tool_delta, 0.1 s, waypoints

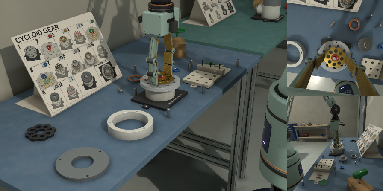R 55 556 1324, 0 100 0, 55 0 83, 91. Base. Camera 653, -1 44 90, 100 2 0

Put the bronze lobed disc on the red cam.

R500500500500500500510 B500500500
